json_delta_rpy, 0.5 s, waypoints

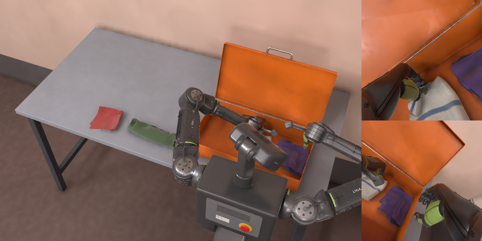R 427 -166 203, 4 3 -100, 100 -2 4, 30, tips 15 24 124, 21 69 125, 4 69 125, -13 70 122, -28 72 109. L 550 50 29, 14 -3 -99, -99 3 -14, 0, tips 15 -36 125, 21 -52 126, 5 -51 126, -13 -47 122, -28 -49 109. Base. Camera -782 -145 1562, 61 28 -74, 40 -92 -2

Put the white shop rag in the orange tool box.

{"right": {"position": {"x": 0.1, "y": 0.0, "z": 0.0}, "thumb": {"thumb_x": 0.0, "thumb_y": 0.1, "thumb_z": 0.0}, "index": {"index_x": -0.1, "index_y": 0.1, "index_z": -0.2}, "middle": {"middle_x": 0.0, "middle_y": -0.1, "middle_z": 0.0}, "ring": {"ring_x": 0.4, "ring_y": -0.5, "ring_z": -0.3}}, "left": {"position": {"x": -1.0, "y": 0.0, "z": 1.8}, "rotation": {"roll": 0.1, "pitch": 1.4, "yaw": 0.2}, "grip": 0.35, "thumb": {"thumb_x": 0.1, "thumb_y": 13.2, "thumb_z": -0.8}, "index": {"index_x": 0.1, "index_y": -18.6, "index_z": -0.5}, "middle": {"middle_x": -1.0, "middle_y": -19.0, "middle_z": -0.5}, "ring": {"ring_x": -0.1, "ring_y": -22.7, "ring_z": -0.1}, "little": {"little_x": -0.6, "little_y": -20.3, "little_z": 0.6}}}
